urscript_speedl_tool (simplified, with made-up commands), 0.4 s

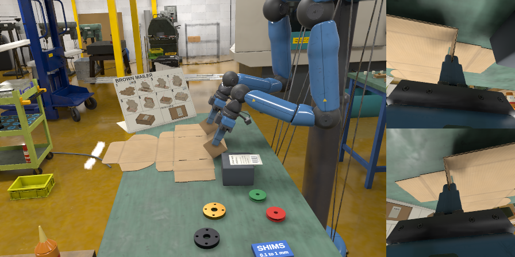R 60 535 1379, -44 90 -2, 5 0 -100, 2. L 72 535 1136, -45 89 -3, 5 -1 -100, 2. Base. Camera 616, -1 38 92, 100 4 0

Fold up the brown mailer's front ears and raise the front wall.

right: speedl(in_tool([0.002, -0.001, -0.003, 0.00, -0.02, 0.00]), a=5)
right: rq_move(185)
left: speedl(in_tool([0.005, 0.000, -0.002, 0.01, -0.02, 0.01]), a=5)
left: rq_move(185)
set_base([0.000, 0.000, 0.000])
